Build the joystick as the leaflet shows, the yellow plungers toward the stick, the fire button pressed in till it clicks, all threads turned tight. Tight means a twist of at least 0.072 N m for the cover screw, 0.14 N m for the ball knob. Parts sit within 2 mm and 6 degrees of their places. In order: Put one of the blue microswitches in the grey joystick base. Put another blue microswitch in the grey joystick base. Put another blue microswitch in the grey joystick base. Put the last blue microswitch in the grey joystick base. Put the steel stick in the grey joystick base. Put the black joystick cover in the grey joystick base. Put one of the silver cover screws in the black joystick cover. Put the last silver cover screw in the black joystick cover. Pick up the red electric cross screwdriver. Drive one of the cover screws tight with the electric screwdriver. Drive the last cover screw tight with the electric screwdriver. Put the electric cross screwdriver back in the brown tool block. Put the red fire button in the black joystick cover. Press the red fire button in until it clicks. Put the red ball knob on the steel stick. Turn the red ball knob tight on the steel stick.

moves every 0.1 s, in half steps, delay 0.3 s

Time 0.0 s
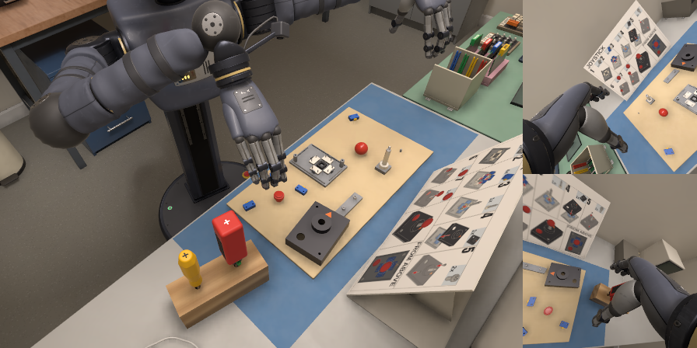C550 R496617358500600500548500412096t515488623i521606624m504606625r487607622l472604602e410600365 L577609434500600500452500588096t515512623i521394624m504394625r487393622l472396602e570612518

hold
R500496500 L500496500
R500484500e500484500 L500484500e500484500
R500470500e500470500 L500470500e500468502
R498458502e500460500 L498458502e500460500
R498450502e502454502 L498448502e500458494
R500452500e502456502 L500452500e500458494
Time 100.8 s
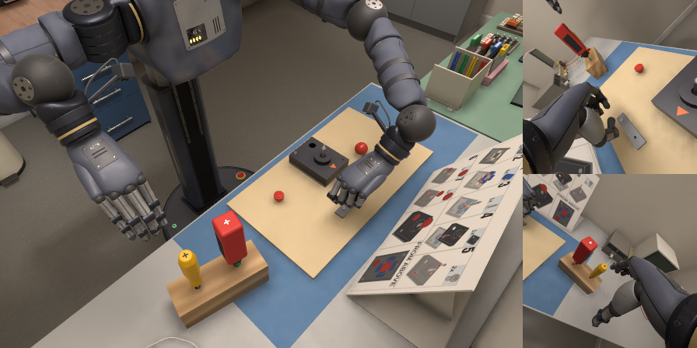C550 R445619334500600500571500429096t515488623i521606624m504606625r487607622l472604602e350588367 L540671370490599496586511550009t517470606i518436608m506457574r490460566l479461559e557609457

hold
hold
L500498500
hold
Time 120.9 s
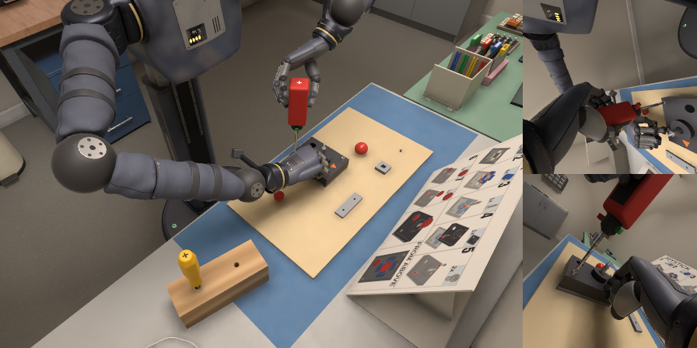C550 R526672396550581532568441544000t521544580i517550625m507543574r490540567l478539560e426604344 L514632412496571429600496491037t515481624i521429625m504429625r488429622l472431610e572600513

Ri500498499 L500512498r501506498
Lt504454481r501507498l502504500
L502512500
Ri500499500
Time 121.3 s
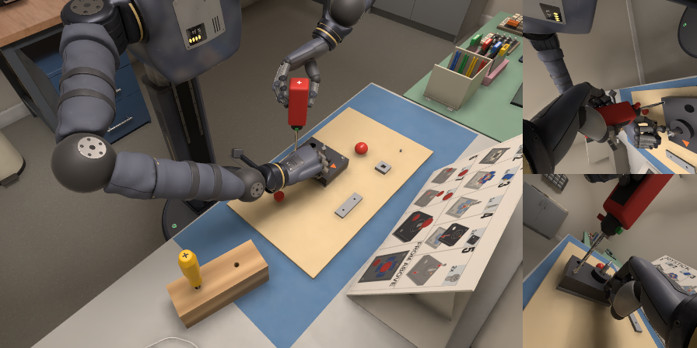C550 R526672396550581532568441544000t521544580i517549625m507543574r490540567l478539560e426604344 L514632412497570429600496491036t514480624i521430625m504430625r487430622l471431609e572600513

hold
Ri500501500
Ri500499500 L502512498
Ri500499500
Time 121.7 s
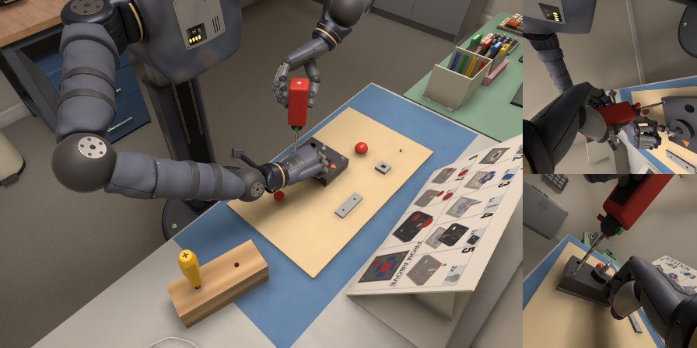C550 R526672396550581532568441544000t521544580i517547624m507543574r490540567l478539560e426604344 L514632412497570429600496491036t514480624i521430625m504430625r487430622l471431609e572601513

Ri499500500
Ri500499500
hold
hold
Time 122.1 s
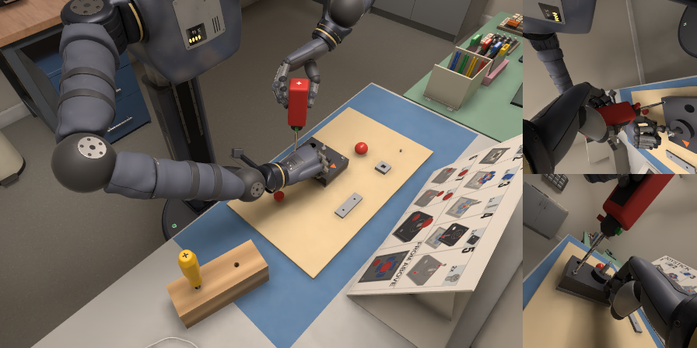C550 R526672396550581532568441544000t521544580i517548625m507543574r490540567l478539560e426604344 L514632412497570429600496491036t514480624i521430625m504430625r487430622l471431609e572601513

Ri500498499
L502512500
Ri500497499 Lt505454480r500506499
Ri501495498
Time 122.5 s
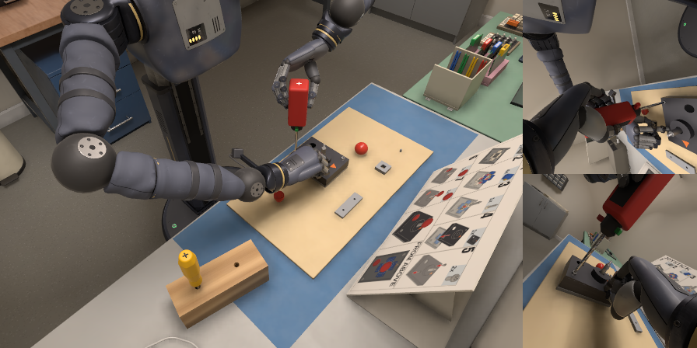C550 R526672396550581532568441544000t521544580i517549625m507543574r490540567l478539560e426604344 L514633412497570429600496491036t514480624i521430625m504430625r487430622l471431609e572601513

hold
Ri500496499
Ri500497499
Ri501496499
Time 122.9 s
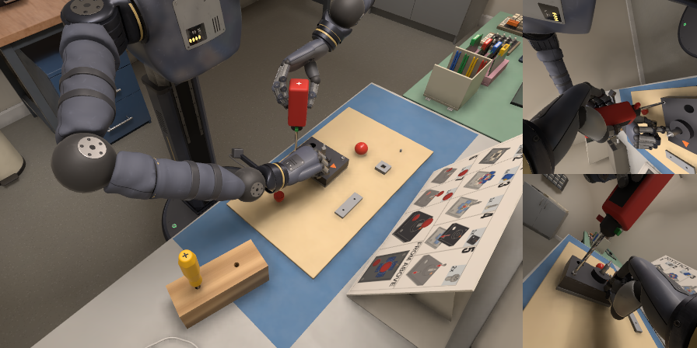C550 R526672396550581532568441544000t521544580i517549625m507543574r490540567l478539560e426604344 L514633412497570429600496491036t514480624i521430625m504430625r487430622l471431609e572601513

hold
hold
Ri500497499
hold
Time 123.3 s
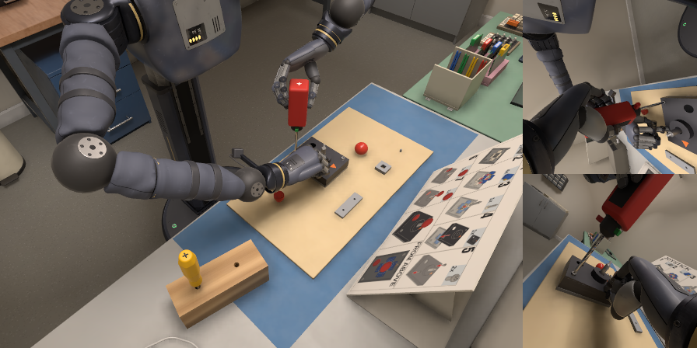C550 R526672396550581532568441544000t521544580i517548625m507543574r490540567l478539560e426604344 L514633412497570429600496491036t514480624i521430625m504430625r487430622l471431609e572601513

L500512498
L500510498
hold
hold
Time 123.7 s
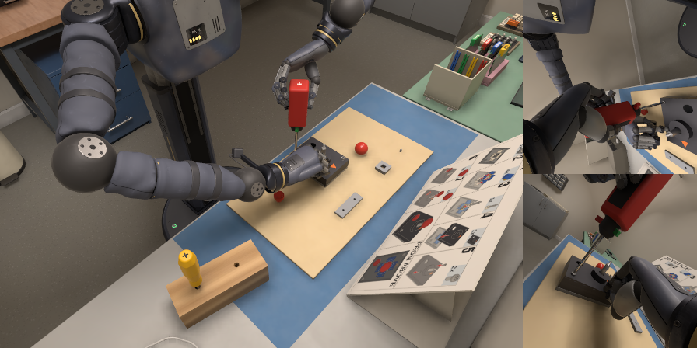C550 R526672396550581532568441544000t521544580i517548625m507543574r490540567l478539560e426604344 L514633413497570429600496491036t515480624i521430625m504430625r487430622l472431609e572601513

Lt505454481i499525492r501507498
hold
Lt502456482i500528491l502504499
L500512500
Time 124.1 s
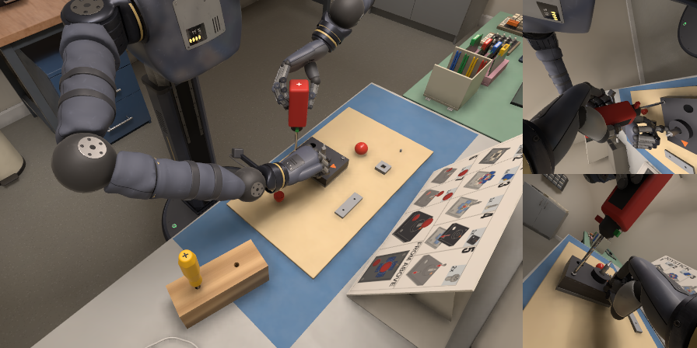C550 R526672396550581532568441544000t521544580i517548625m507543574r490540567l478539560e426604344 L514633412497570429600496492035t516479624i521429626m504429625r487430622l471432609e572601513

L500514500
Lt499458482i499529490m502516494r501507498
Ri500498499
hold
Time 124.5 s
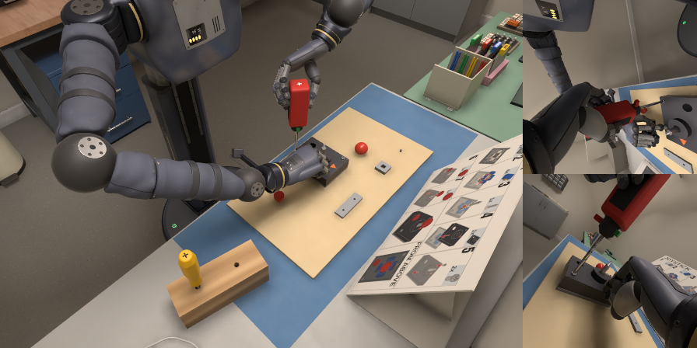C550 R526672396550581532568441544000t521544580i517548625m507543574r490540567l478539560e426604344 L514633412499570429600495493035t518478624i521427626m503429626r487430622l472432609e572600513

hold
Ri500499500 L498508500500500504500t498458483i502529490e498502500
L496504500500494504500e498494500
Ri499500500 L494504498502484502500
Ri500499500 L494504498502476502500
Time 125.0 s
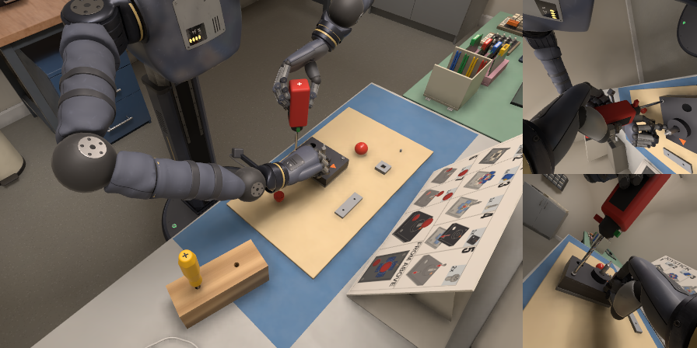C550 R526672396550581532568441544000t521544580i517547624m507543574r490540567l478539560e426604344 L514633412499570429600495494035t518478623i518427626m504429626r487430622l471432609e572600513

L496500500500482504500
L498496500500492504500t499455481i500526491m500514494
L498488500
L498480500
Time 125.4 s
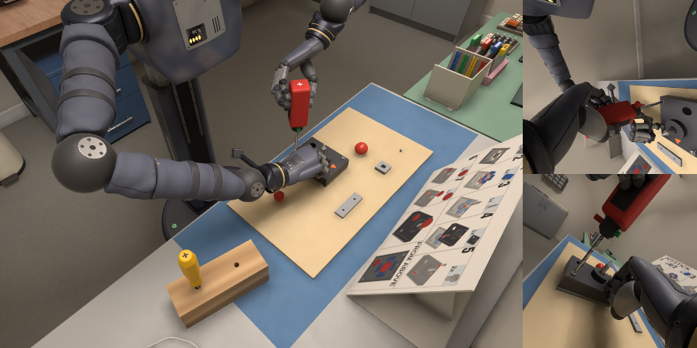C550 R526672396550581532568441544000t521544580i517548625m507543574r490540567l478539560e426604344 L514633412509571430600495509035t516480624i520429626m505430625r487431622l472432609e572598514

L498484500
hold
hold
hold
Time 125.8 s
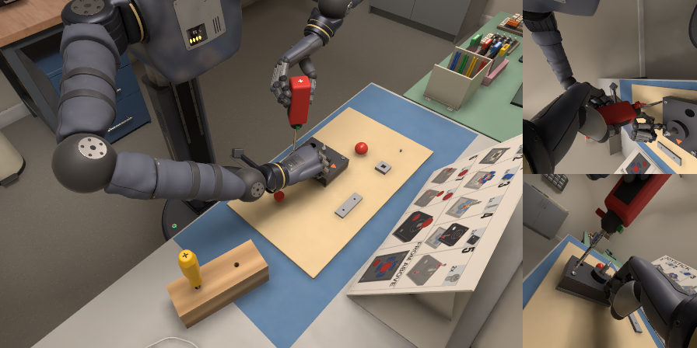C550 R526672396549581532568441544000t521544580i517548625m507543574r490540567l478539560e426604344 L514630412510571430599497510036t516480624i520429625m504430625r488431622l472433609e572597515

hold
L500490500t499457483i500523493m501512496r501505499l501502500
Ri500497499 L500480500t497464488i500520495m501510497
L500466500t496468490i500517495m501509497r500504499
L504454500t495471492i500515496m500508497r500504499l501502500
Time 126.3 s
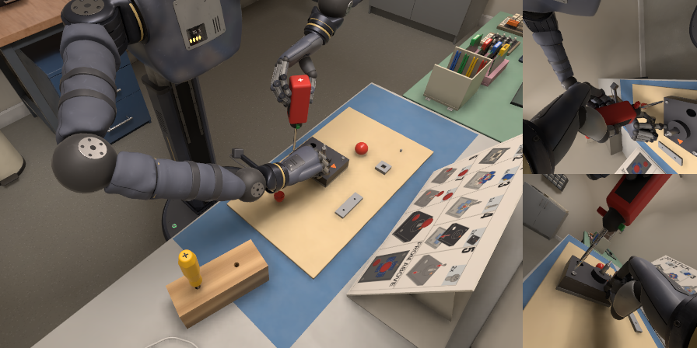C550 R526672396549581532568441544000t521544580i517549625m507543574r490540567l478539560e426604344 L514630412510571430599497510036t516480624i520429625m504430625r488431622l472433609e572597514

L516444497498500498500t495473493i500514497r500503499e500470500
L534444492t496475493i500512497m500507498
L565462487500502498500t497475494i500510498m500506498l500502500
Ri500496499 L589488482500502498500t498476494r500503499
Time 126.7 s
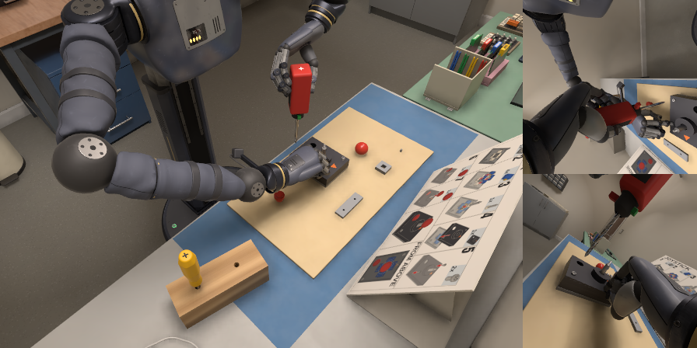C550 R526672396549581532568441544000t521544580i517549625m507543574r490540567l478539560e426604344 L514622412510571430599497510037t514481625i521430625m504430625r488430622l472432609e572594514

L595504481498502496500t498477495
L589516482i500509498r500502499
L567536487t498478495
L542554492500500498500e498518504
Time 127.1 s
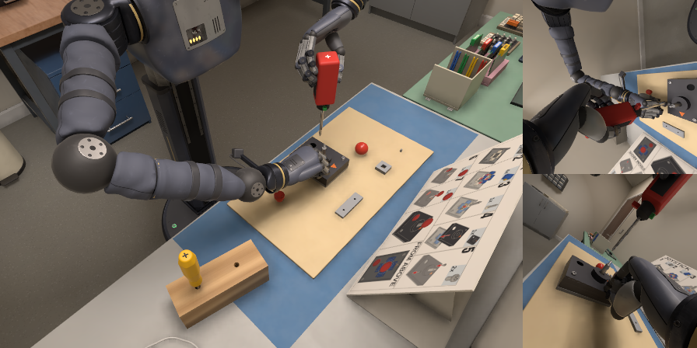C550 R526672396550581532568441544000t521544580i517548625m507543574r490540567l478539560e426604344 L530615409510570430599495509037t513482624i521430626m504430625r488430622l472431610e572592516

L522554495e498516504
L508542498e498514502
Ri501496499 L500524500e500504506
Le500500502
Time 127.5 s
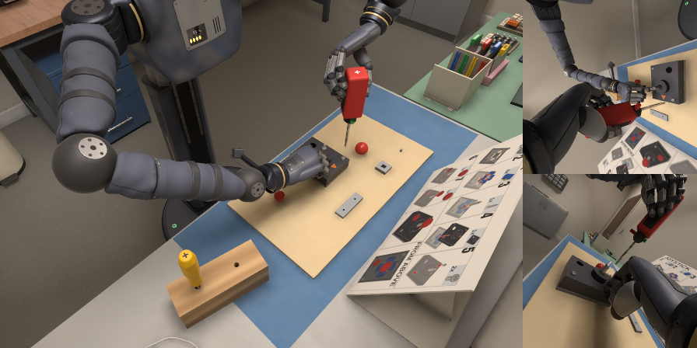C550 R526672396549581532568441544000t521544580i517548625m507543574r490540567l478539560e426604344 L543624407511570429599493508037t513482625i521430626m504430625r487430621l472431610e572596517

Lt499478495m500505498r500501500
hold
L498500500
L494500500t500479496
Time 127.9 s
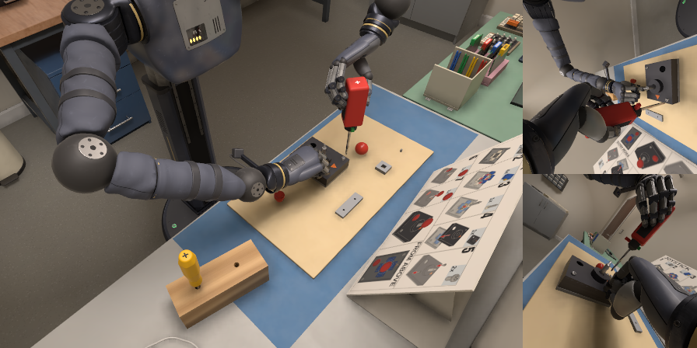C550 R526672396550581532568441544000t521544580i517548625m507543574r490540567l478539560e426604344 L543629407511570429599493509037t513482625i521430626m504430625r487430621l472431610e572598518

Ri500497499 L490502499r500502500
L492504500
L496508500t499479495
Ri500497499 L500510500
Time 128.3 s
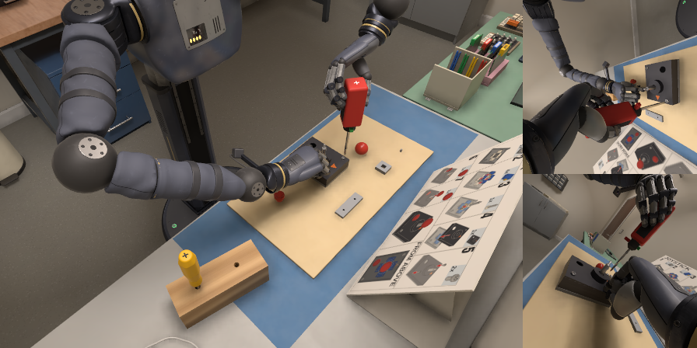C550 R526672396550581532568441544000t521544580i518547624m507543574r490540567l478539560e426604344 L542629407511570429599493509037t514481625i521430626m504429625r487429622l472431610e572598518

L500510500
L500508500
L500508500
L502508500
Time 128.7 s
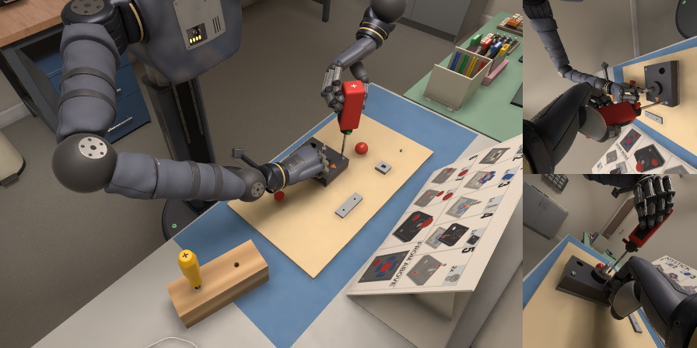C550 R526672396550581532568441544000t521544580i517548624m507543574r490540567l478539560e426604344 L542631407511570429599493509037t515481625i521429626m504429625r487430622l472431610e571599518

hold
hold
hold
Lt501479496r500503499
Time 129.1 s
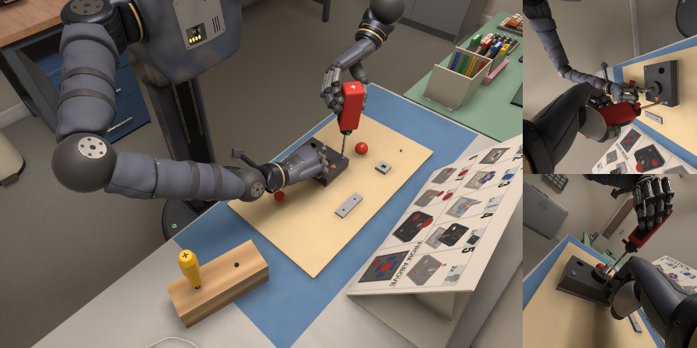C550 R526672396550581532568441544000t521544580i517548625m507543574r490540567l478539560e426604344 L541632407511569429599493509037t514481625i521429626m504429625r487430622l472431610e571599518

hold
Ri500497499 L500506500500500500500
hold
hold
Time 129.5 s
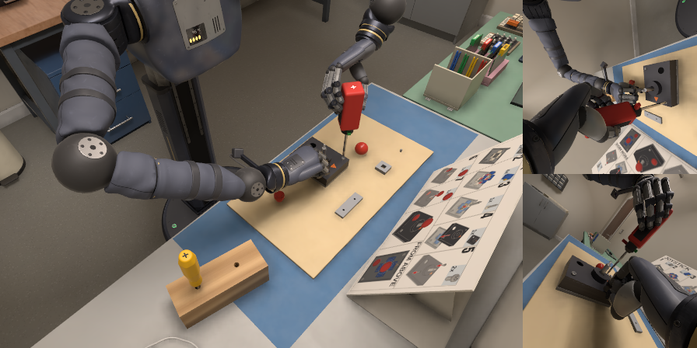C550 R526672396550581532568441544000t521544580i517548625m507543574r490540567l478539560e426604344 L542632407511569429599493509037t513482625i521430626m504429625r487430622l472431610e571599518

Lt502478495m501505499r501502500l500503499
hold
hold
hold
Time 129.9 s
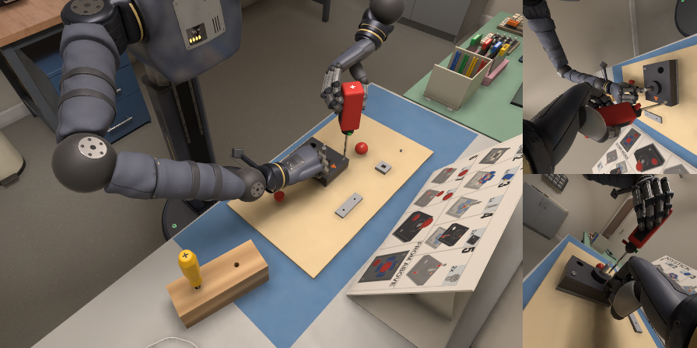C550 R526672396550581532568441544000t521544580i517548625m507543574r490540567l478539560e426604344 L542632407512569429599492509037t513482625i521430626m504430625r487430622l472431610e571599518

hold
Lt503478496l500502500
hold
L502504500
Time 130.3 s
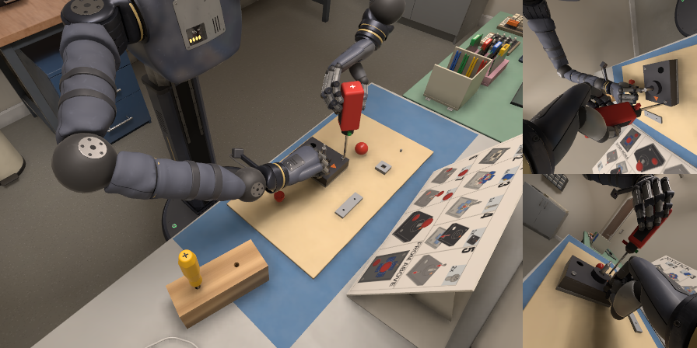C550 R526672396550581532568441544000t521544580i517548625m507543574r490540567l478539560e426604344 L542632407512569428599492509037t514482625i521430626m505429625r488430622l472431609e571599518

L502498500
L502492500
L500488498
L500488498
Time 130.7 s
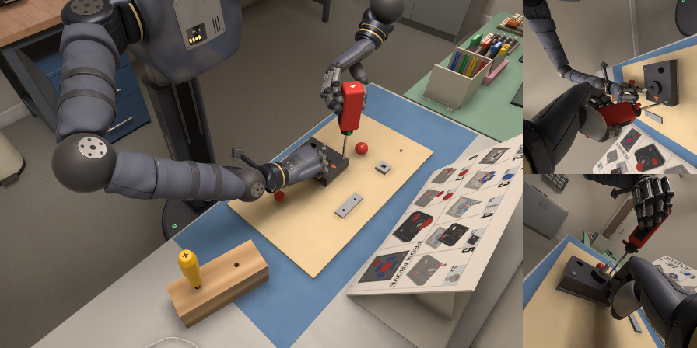C550 R526672396550581532568441544000t521544580i517548625m507543574r490540567l478539560e426604344 L542632407511569428599492509037t515481625i521429626m505429625r488430622l472431609e571599518

L500492500
Lt498479495i500512497m500506498r499503499l500502500
hold
hold
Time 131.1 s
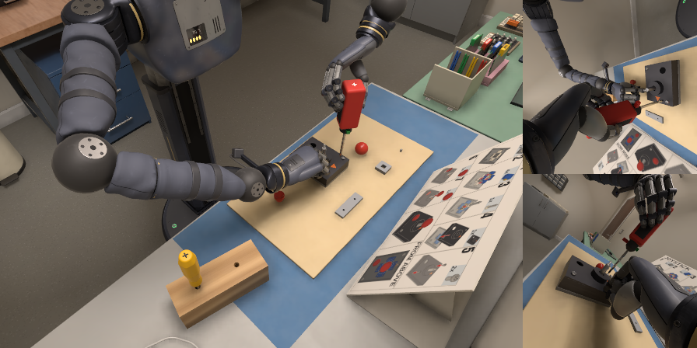C550 R526672396550581532568441544000t521544580i517548625m507543574r490540567l478539560e426604344 L542630407511569429599493509037t517480625i521428626m505429625r488430622l472432609e571599518

L508496498500500498500
L512494499
L508496500500500498500
Lt497479495i499511498r501502500
hold
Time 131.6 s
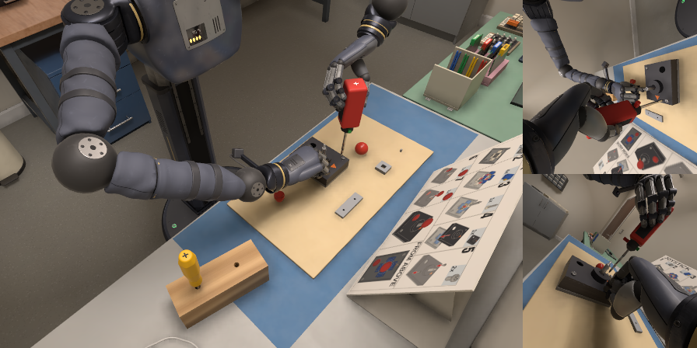C550 R526672396550581532568441544000t521544580i517548625m507543574r490540567l478539560e426604344 L543629407512569429599492509037t517481625i521429626m505429625r487431622l472433609e571599518

hold
L500500498
L500502498
Ri500498499 L500504500t496479495r500503499l501502500
L500506500
L500506500
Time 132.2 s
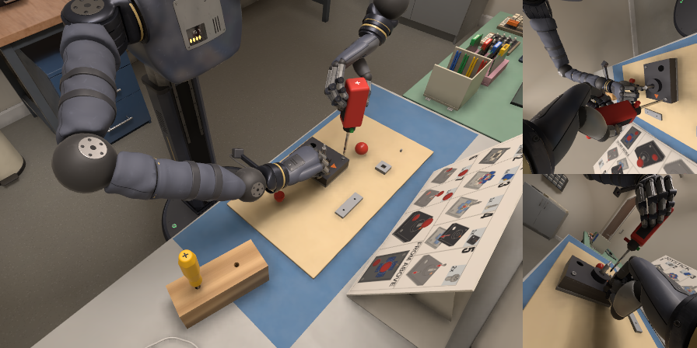C550 R526672396550581532568441544000t521544580i517548625m507543574r490540567l478539560e426604344 L543629407512569429599491509037t517481625i521428626m505429625r488430622l472433609e572599518

Ri500498499 L500508500
L500508500
L500506500
L500504500
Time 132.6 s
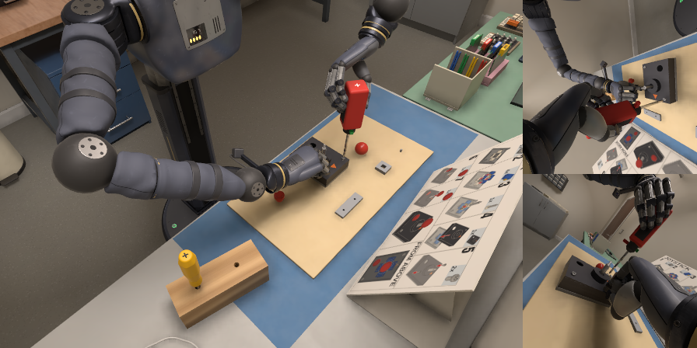C550 R526672396550581532568441544000t521544580i517547624m507543574r490540567l478539560e426604344 L543631407512569429599491509037t516481625i521428626m505429625r488430622l472433609e571599518

hold
hold
Ri500499499 Lt496479495r500502499
Lt496474493i500514497m500507498
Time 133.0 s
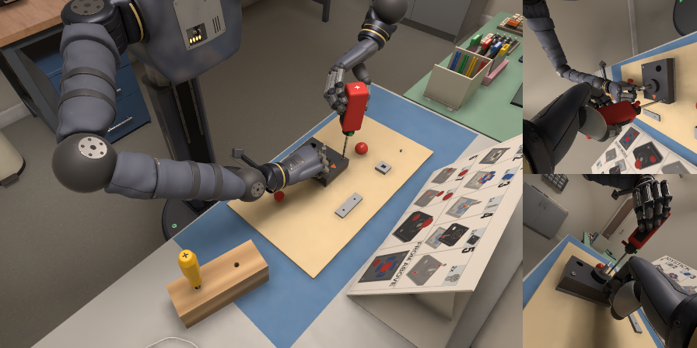C550 R526672396550581532568441544000t521544580i517547624m507543574r490540567l478539560e426604344 L543632407512569429599492509037t516481625i520428626m505429625r488431622l472433609e571600518

Ri500500499 Lt499461486i500521494m500511497r500504499l501503499
L502504500t501454480i500525491m500513495r501505499
Ri500501500 L502506498t501453479i500527491m500515495
L500508498
Ri499502500 L500510498
Ri499503500 L502512500r500505499
Ri499503500
Ri499504501
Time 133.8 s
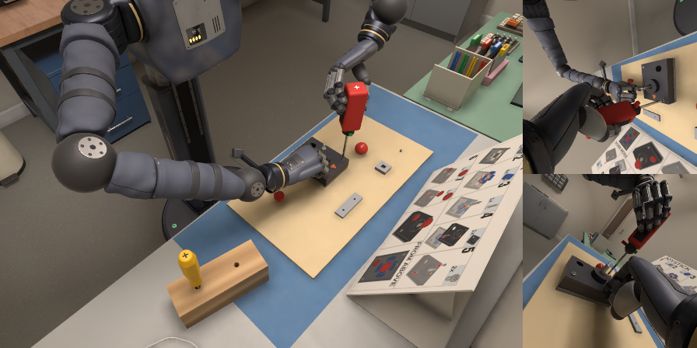C550 R526672396550581532568441544000t521544580i517547624m507543574r490540567l478539560e426604344 L543632407512569429599492509036t515480625i522429626m504430625r488430621l472433609e571600518

Ri499504501 L504512498
Ri499505501
hold
hold
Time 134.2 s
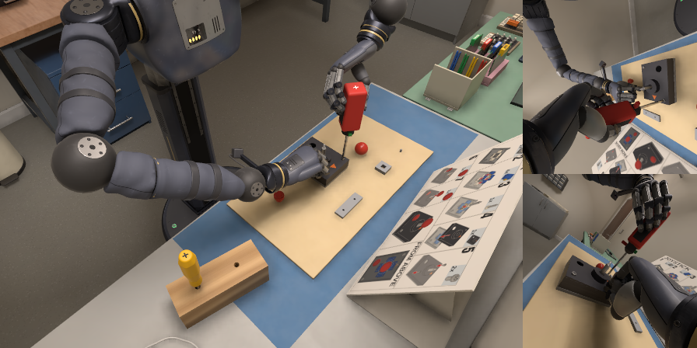C550 R526672396550581532568441544000t521544580i517548624m507543574r490540567l478539560e426604344 L543632407512569428599492509036t515480625i522429626m504430625r487430622l472433609e571600518

Ri499505501
hold
hold
hold
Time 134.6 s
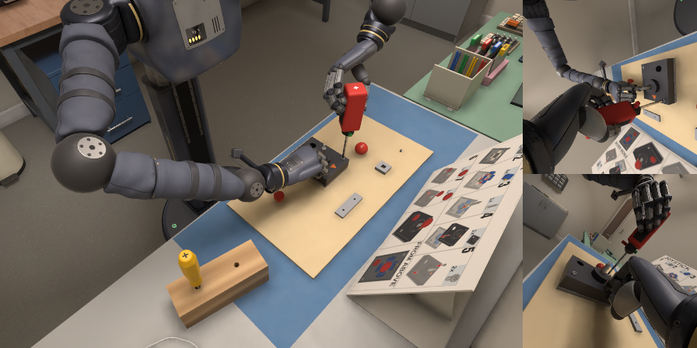C550 R526672396550581532568441544000t521544580i517549625m507543574r490540567l478539560e426604344 L543632407512569428599492509036t515480625i522429626m504430625r487430622l472433609e571600518

hold
Ri499505501
L502512498
hold
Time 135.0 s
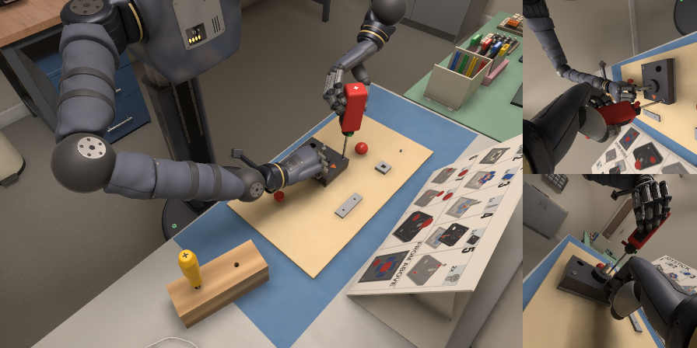C550 R526672396550581532568441544000t521544580i517550625m507543574r490540567l478539560e426604344 L543633407512569429599492509036t515480625i522429626m504430625r487430622l472433609e571600518

hold
L504512500
Ri499505501
hold
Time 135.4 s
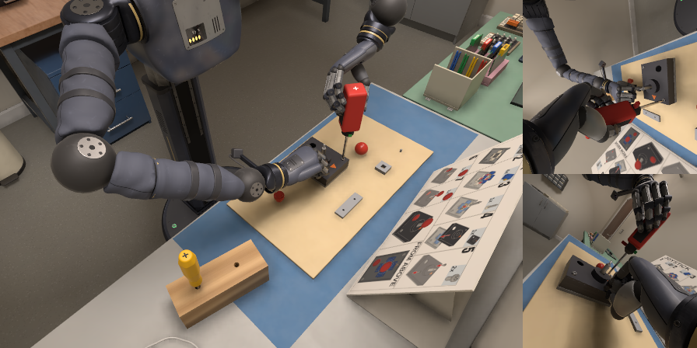C550 R526672396549581532568441544000t521544580i517550625m507543574r490540567l478539560e426604344 L543633407512569428599492509036t515480624i522429626m504430625r487430622l472432609e571600518

Ri499506501
hold
hold
hold
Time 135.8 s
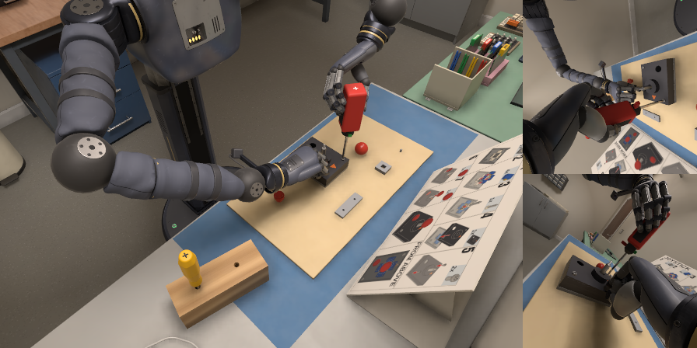C550 R526672396549581532568441544000t521544580i517550625m507543574r490540567l478539560e426604344 L543633407512569428599492509036t515480624i522429626m504430625r487430622l472432609e571600518

hold
hold
hold
Ri498506501
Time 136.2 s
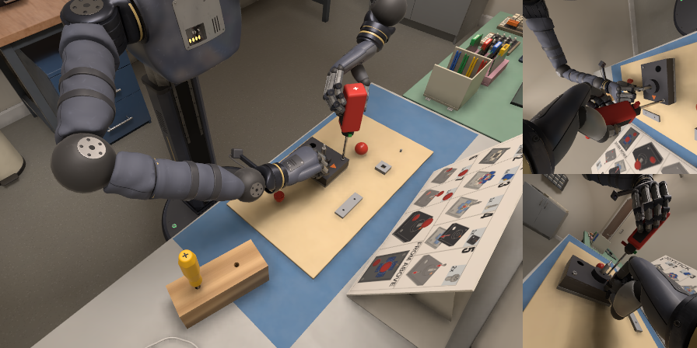C550 R526672396549581532568441544000t521544580i517550625m507543574r490540567l478539560e426604344 L543633407512569429599492509036t515480624i522429626m504430625r487430622l472432609e571600518

hold
hold
L502512498
L502514498t500455480i499529490m502516494r501506499l502503500
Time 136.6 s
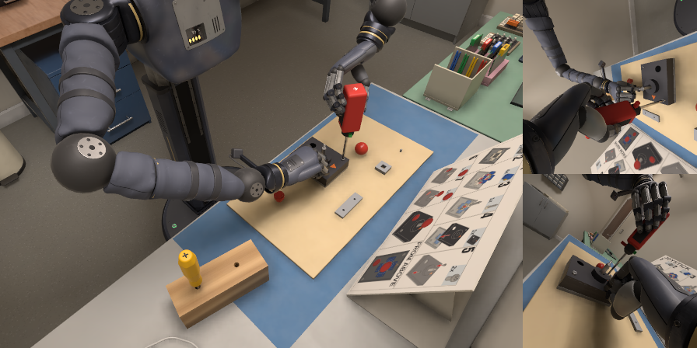C550 R526672396549581532568441544000t521544580i517550625m507543574r490540567l478539560e426604344 L543633407512569429599492509035t515480624i522429626m503430625r487431622l472433609e571600518

hold
hold
L500510500502502500500
L500506500502498500500
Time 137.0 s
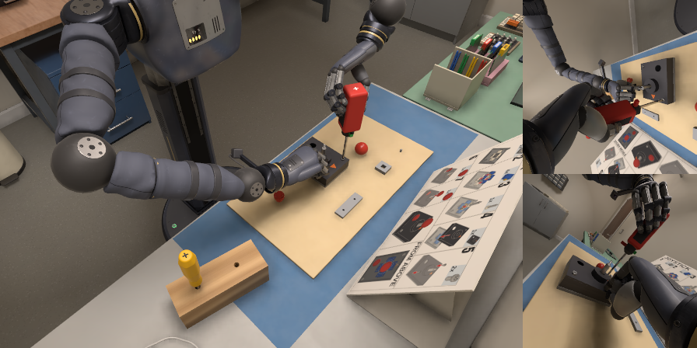C550 R526672396549581532568441544000t521544580i517550625m507543574r490540567l478539560e426604344 L543633407514569429599491511035t518478624i521427626m504429626r487431622l472433609e571600518

L500504498502490502500t498455480r500506498l502503499e500492500
L498504498500484502500
L498500498500488500500
Ri499505501 L500496500
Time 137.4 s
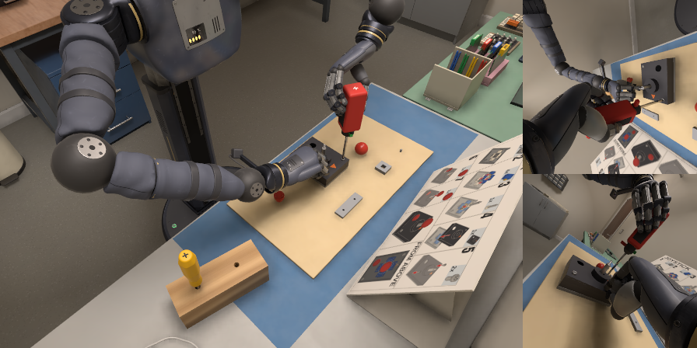C550 R526672396549581532568441544000t521544580i517551625m507543574r490540567l478539560e426604344 L543633407515569429599491512035t518478624i522427626m505429626r488431622l472433609e571600519

L502488498l501502500
L502480498500500500500
L500484500
L498494502
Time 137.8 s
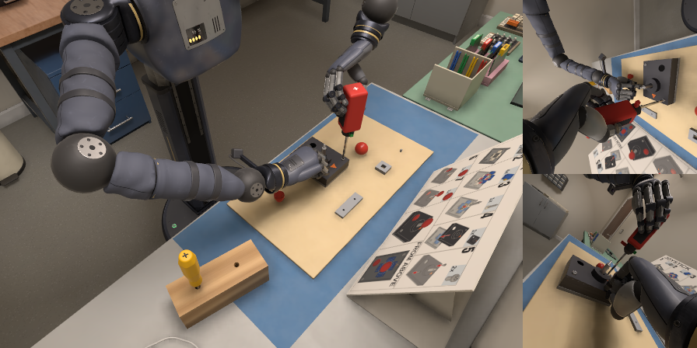C550 R526672396549581532568441544000t521544580i517551625m507543574r490540567l478539560e426604344 L543633407521569431597492521035t517479624i522428626m505429625r488431622l473433609e571598520

hold
hold
hold
Ri499504500
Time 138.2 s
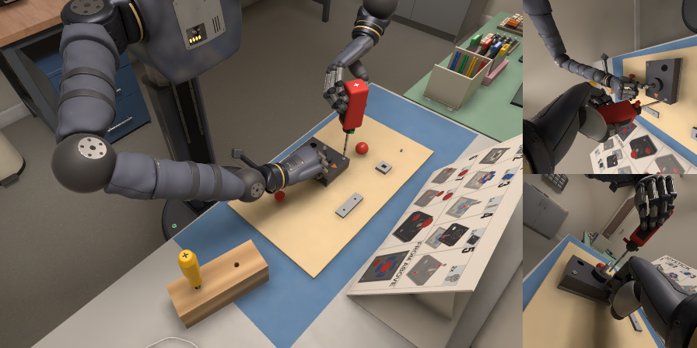C550 R526672396549581532568441544000t521544580i517551625m507543574r490540567l478539560e426604344 L543630407521569431597491521035t516479624i522428626m505429625r488430622l473432609e571597519

R500498500i499503500 Lt497460485i498524492m500513495r501505499l500502499
R500486500 Lt495466489i498521494m500512496r501504499
R494472496500504502500 Lt495469491i498519495m500511497
R481460487502508504500i500499500 Lt496471492i498516496m500509497r500503499l501501500
R461454474502516508500i500498500 L498492500t497472493i499513497
